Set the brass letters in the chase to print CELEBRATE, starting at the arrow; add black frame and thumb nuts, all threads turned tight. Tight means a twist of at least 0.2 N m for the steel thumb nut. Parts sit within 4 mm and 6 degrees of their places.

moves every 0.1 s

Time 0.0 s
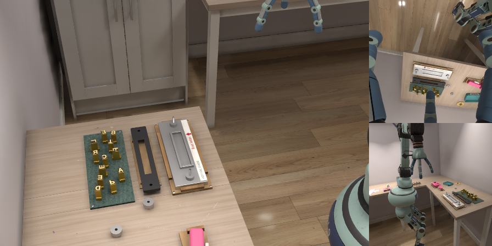C541 R566649515501600501493501400142t500418647i571541647m429541647e593572434

Rt500501500i499499500m501499500
Rt500502500i495497501m505497501
Rt500520506i481489506m519489506
Rt500528507i481489505m519489505
Rt500528506i481489504m519489504
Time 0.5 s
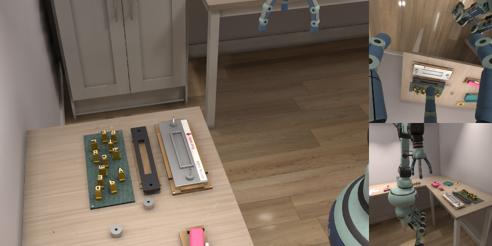C541 R566649515501600501493501400116t500434652i557533651m443533651e593572434

Rt500532501i481489502m519489502
Rt500535495i481489500m519489500
Rt500535492i481489499m519489499
Rt500533487i484491498m516491498
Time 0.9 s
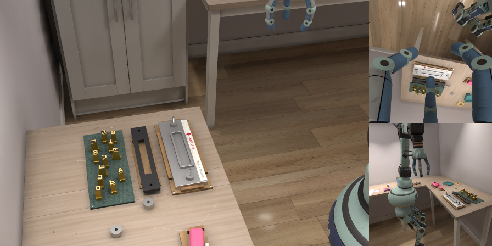C541 R566649515501600501493501400063t500470651i538522652m462522652e593572434

Rt500530483i487493497m513493497
Rt500528480i491495497m509495497
Rt500524478i493496497m507496497
Rt500519480i495497497m505497497
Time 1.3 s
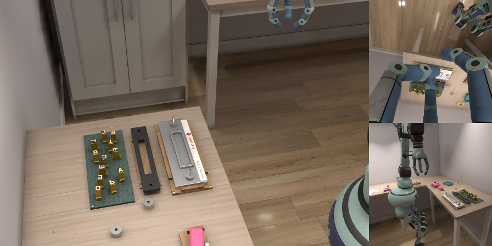C541 R566649515501600501493501400025t500507631i523514649m477514649e593572434

Rt500516482
Rt500511483 B502497500
B505491500
Rt500502494 B510482500
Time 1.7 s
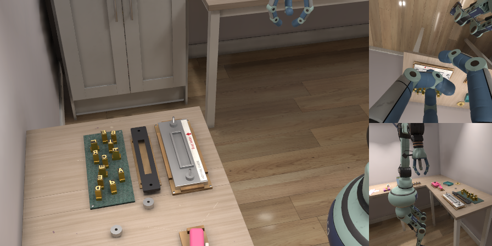C541 R565649516501600501493501400032t500528606i519511647m481511647e592572436

Rt500500496 B514476500
Rt500499497 B515473501
Rt500499496 B514475501
Rt500500496 B511480500
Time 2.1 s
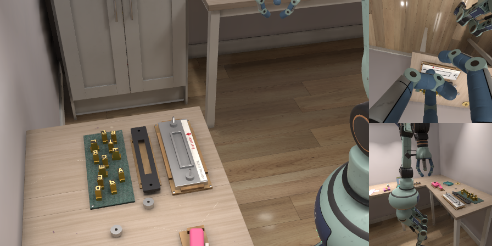C541 R560650527501600500494501400032t500528602i519511647m481511647e586572447

B506489500
Rt500500499
hold
Rt500500501
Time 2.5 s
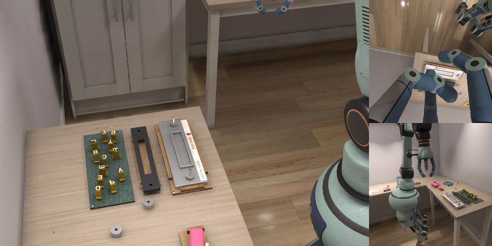C541 R558650531501600500494500400032t500528599i519511647m481511647e585572450

hold
Rt500501502
hold
Rt500501502
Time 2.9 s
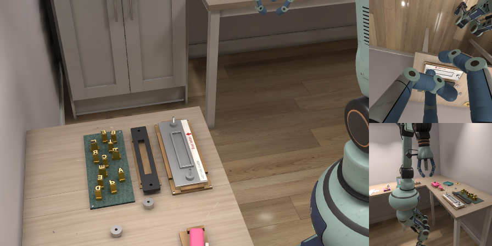C541 R558649531501600501494501400033t500528601i519511647m481511647e585572450

Rt500500501
hold
hold
R494500497500506500500
R487500492500515500500
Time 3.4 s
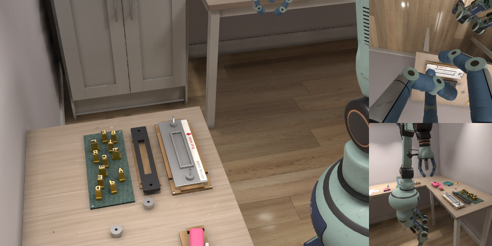C541 R556649530501600501487501401033t500528602i519511647m481511647e585572450

R476500486500528500500
R465500480499539500500
R458500477499546500500
R455500475500551500500
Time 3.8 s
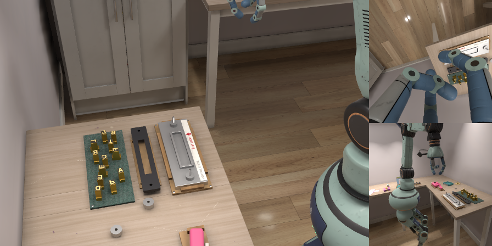C541 R541650521501600500432501426033t500528602i519511647m481511647e583572448

R454500474500552500500
R454499474499552500500
R455500475499552501500
R455501476500552501500
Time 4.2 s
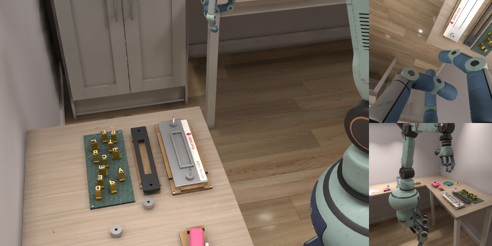C541 R521650509501600500400501496033t500528602i519511647m481511647e579573447

R455500475499551500500
R454500474499552500500
R455502475500552501500
R454504475500553501500
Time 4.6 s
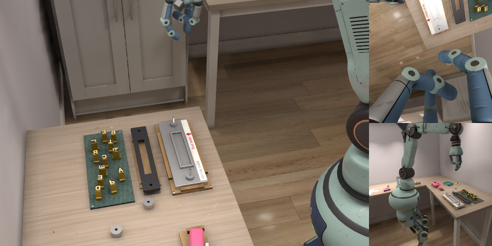C541 R500650498501600500427500568033t500528602i519511647m481511647e571575449

R455514475500551500500
R454527475500552500500
R454539475500553501500
R455546474500553501500
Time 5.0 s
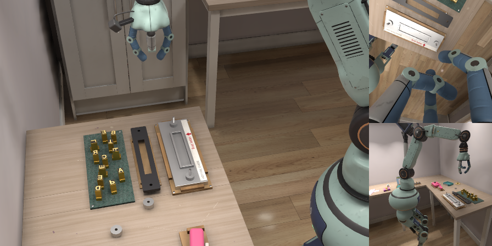C541 R483660488501600500487500599033t500528602i519511647m481511647e559582451

R455549475500552501500
R455551475500552500500
R455551475500553500500
R455551476500552501500
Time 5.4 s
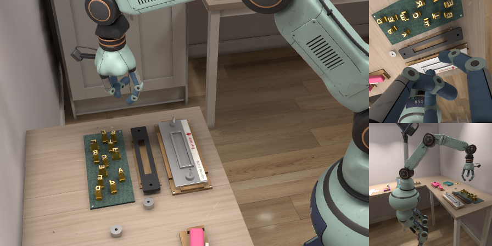C541 R460684475501600500569499572033t500528602i519511647m481511647e541595451

R462550479500544501500
R470550483500536501500
R481548491500523501500
R491546496500511501500
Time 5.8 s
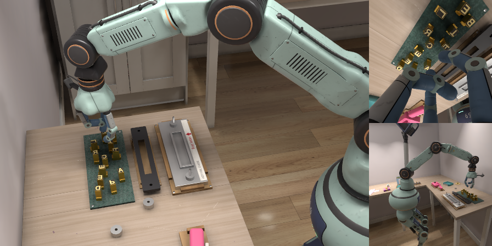C541 R449706469501600500594499535033t500528602i519511647m481511647e528610450

R497534500500504501500
R500522500
R501510500
hold
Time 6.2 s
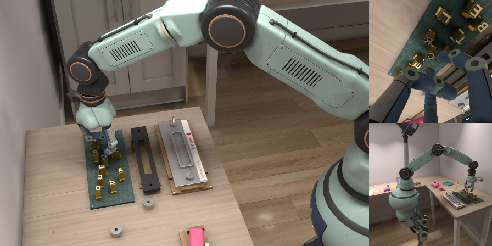C541 R449714468500600500595500533033t500528602i519511647m481511647e525615451

R500500501
hold
hold
hold
R497500496500496500500
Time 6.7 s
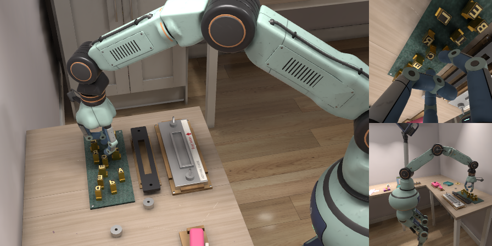C541 R449714469500600500594500533033t500528602i519511647m481511647e525615451

R495500493500493500500
R497504495
R500509499
R500514500
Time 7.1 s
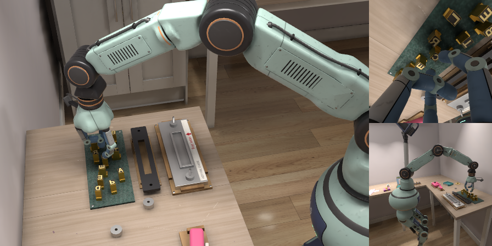C541 R447716467500600500592500539033t500528602i519511647m481511647e524616450

R500518500
R500516500
R500512500
hold
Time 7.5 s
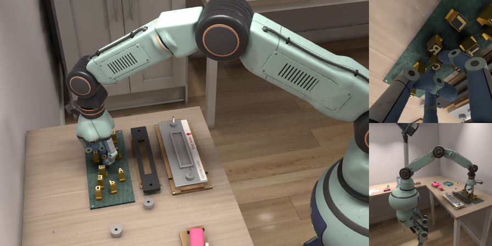C541 R447723467500600500592500539033t500528602i519511647m481511647e522620451

hold
R500500500
hold
Ri497498501m503498501
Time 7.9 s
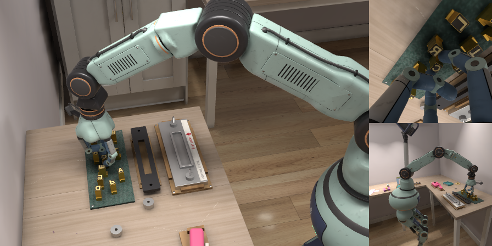C541 R447723467500600500592500538033t500528602i519511647m481511647e522620451

Ri495497499m505497499
Ri495497498m505497498
Ri494496497m506496497
Ri494497498m506497498
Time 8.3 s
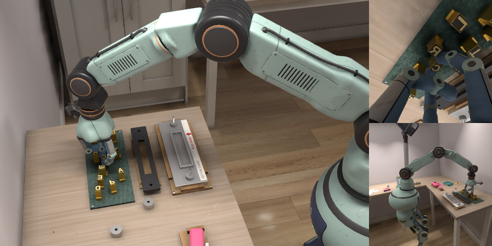C541 R447723467500600500592500538026t500528602i515508646m485508646e522620451

hold
Ri494499498m506499498
hold
hold
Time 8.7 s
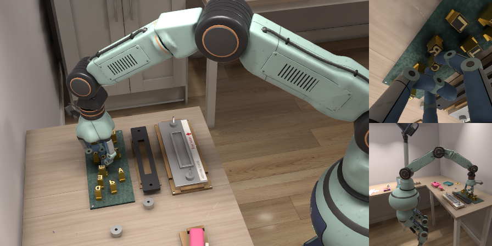C541 R447723467500600500592500538024t500528602i515507646m485507646e522620451

hold
R500488500
R501476501500499500500
R505470502500496500500
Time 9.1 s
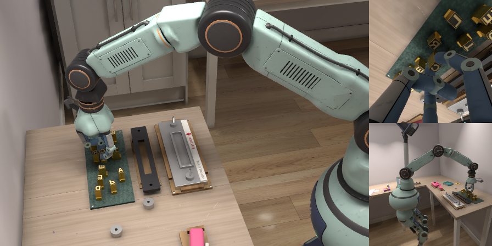C541 R448716467500600500592500540024t500528602i515507646m485507646e523617450

R511472505500491500500
R524481512500480500500
R540493518500468500500
R553499524500457500500
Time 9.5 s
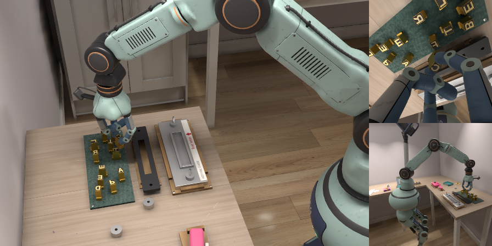C541 R458710472500600500576500565024t500528602i515507646m485507646e531606452

R558499527500452500500
R561499528500450500500
R561499528500450500500
R554499525501455499500
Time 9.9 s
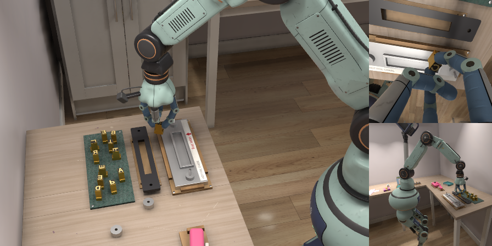C541 R487710486499600500504500600024t500528602i515507646m485507646e545592456

R543500520501463499500
R527505512500476499500
R514511506500488499500
R505515503
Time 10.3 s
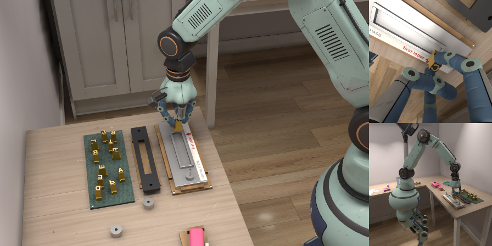C541 R498713490500600500473500596024t500528602i515507646m485507646e550589458

R501516501
R500511500
hold
hold
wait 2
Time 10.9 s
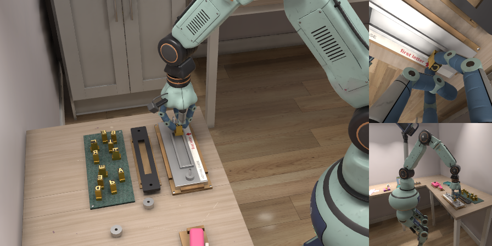C541 R498717490500600500473500596024t500528602i515507646m485507646e548591459

R497499500502499501500
R495499499503499501500
R497501499
R499504501501500500500
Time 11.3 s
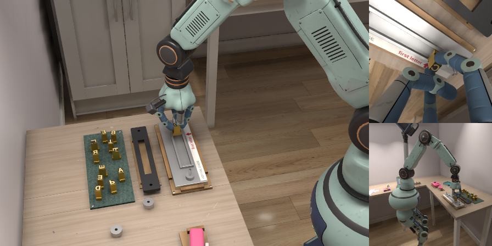C541 R497717490499600503472497596024t500528602i515507646m485507646e548591458

R500505502
R500505502
hold
R500502501
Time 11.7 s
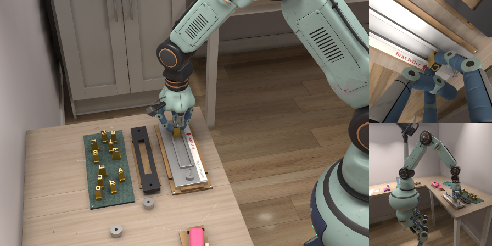C541 R497719491499600503472497596024t500528602i515507646m485507646e547592459

hold
hold
hold
hold
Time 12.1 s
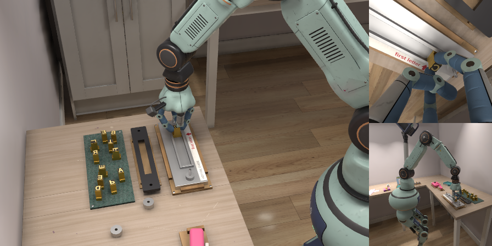C541 R497719491499600503472497596024t500528602i515507646m485507646e547592459

Rt500500499i503502499m497502499
hold
Rt500500501
Rt500500501i504502500m496502500
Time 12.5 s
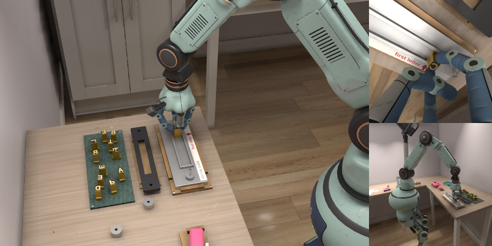C541 R497719491499600503472497596028t500528602i517508645m483509645e547592459

Ri503502501m497502501
Ri502502501
Ri501502501
Rm500501501
Ri500501501
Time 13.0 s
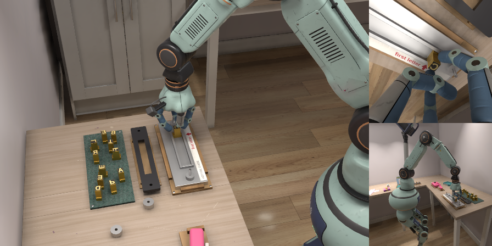C541 R497719491499600503472497596033t500528602i520511646m480510646e547592459

hold
hold
R500490500
R499481499500498500500
R495484496500490500500
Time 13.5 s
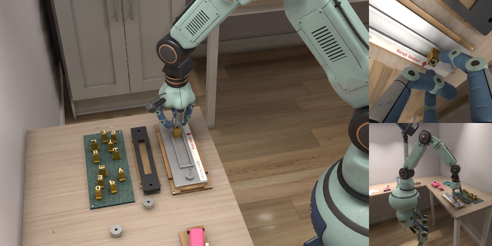C541 R497715491499600503471497596033t500528602i520511647m480511647e549590458

R489491493500481500500
R481497489499468500500t500500499
R475500485499457499500t500500499
R473501483500452500500t500500501
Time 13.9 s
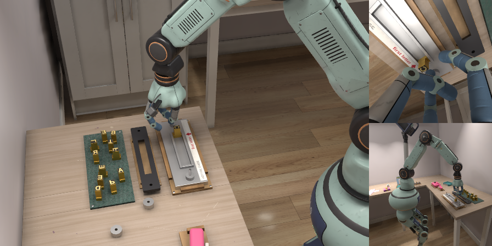C541 R489713486499600502431498572033t500528602i520511647m480511647e546592456

R472500482499449500500t500500501
R472500482499448500500
R472500482500448500500
R471501482500448500500
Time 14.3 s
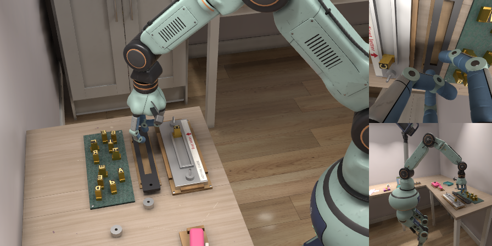C541 R478713479498600500401498512033t500528603i520511647m480511647e540596454

R471501482499448500500t500500499
R471500482499448500500
R472500482500449500500
R471500482500447500500t500500501
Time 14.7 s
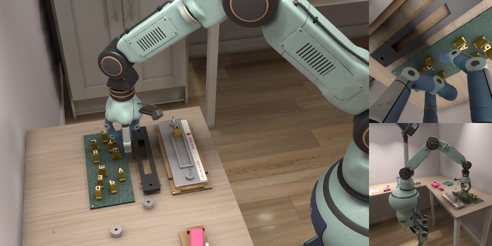C541 R465713471500600499422499438033t500528602i520511647m480511647e533603451

R471500482500447501500t500500501
R473501483500450501500
R476501484500455500500
R482501488500467500500t500500499
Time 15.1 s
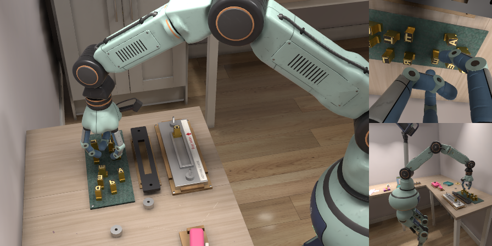C541 R452713462501600500495500400033t500528603i520511647m480511647e527611448

R488500493500479501500
R495500497500490501500
Rt500500501
Rt500500501
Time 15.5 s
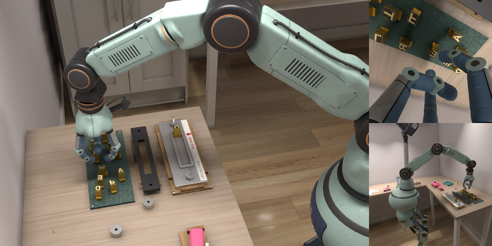C541 R449713460501600500515500401033t500528602i520511647m480511647e525613447

hold
hold
Rt500500499
hold
R500505502
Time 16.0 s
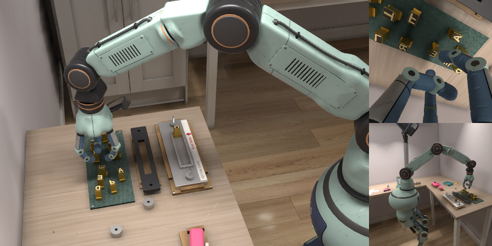C541 R449713460500600500515500401033t500528602i520511647m480511647e525613447

R500512503500501501500t500500501
R500517502t500500501
R500519501
R500517500
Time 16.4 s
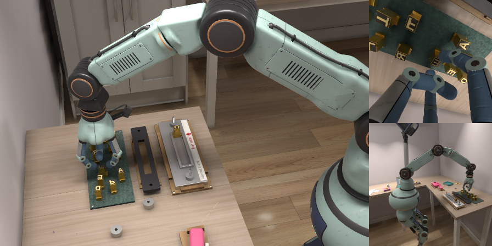C541 R449720461500600500514500401033t500528603i520511647m480511647e524616448

R500512500t500500499
hold
R500501500
hold
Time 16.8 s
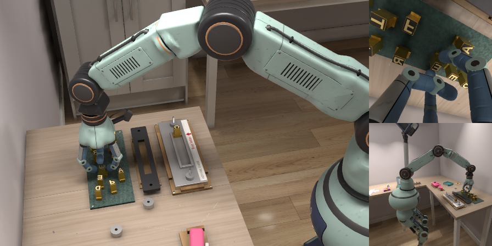C541 R449723461500600500514500401033t500529602i520511647m480511647e523617448

Rt500500501
Ri497498501m503498501
Ri495497499m505498499
Rt500500499i495497499m505497499
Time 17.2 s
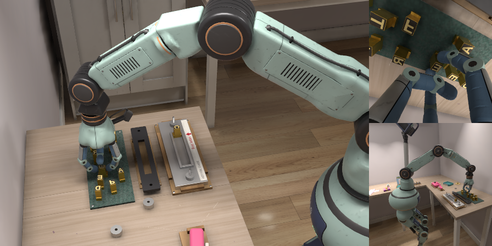C541 R449723461500600500514500401030t500529603i518510647m482510647e523617448

Rt500500499i494496498m506497498
Ri494497498m505497498
Rt500500501i493497497m506497498
hold
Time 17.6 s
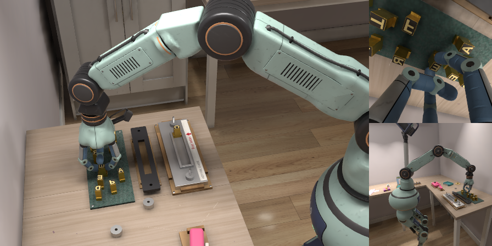C541 R449723461500600500514500401025t500529602i514507646m485507646e523617448

hold
Rm506499498
Rt500500499
Rm506500498
hold
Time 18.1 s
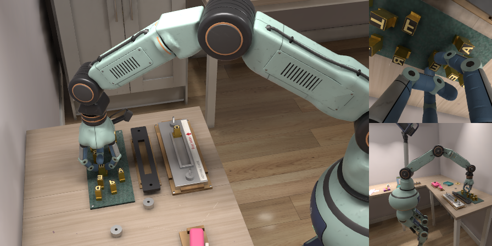C541 R449723461500600500514500401024t500529602i514507646m485507646e523617448

hold
R500488500
R500476500
R502469501500503500500
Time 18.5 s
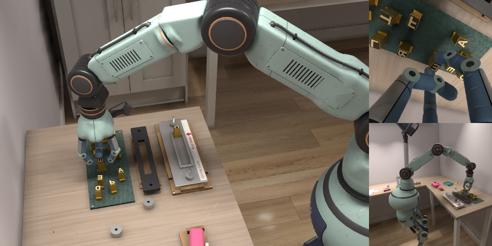C541 R449716461499600500513500401024t500528602i514507646m485507646e524614448

R505469503500509499500
R512479506500521499500
R519492509500534500500
R524499512500544500500
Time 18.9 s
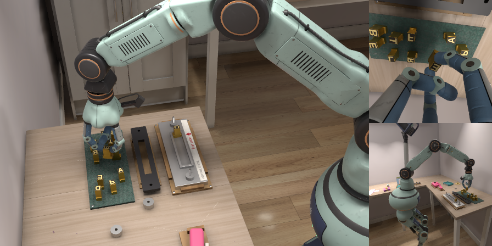C541 R455709465499600500474500403024t500529602i514507646m485507646e530607448

R527499514500549499500
R529499514500551499500
R529500515500552499500
R529500515500552499500
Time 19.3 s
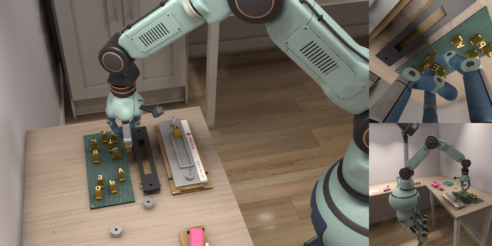C541 R468709471500600500414500449024t500529602i514507646m485507646e536599450

R529499515500552499500
R529499514500552499500
R528500514500551499500
R528500514500552500500
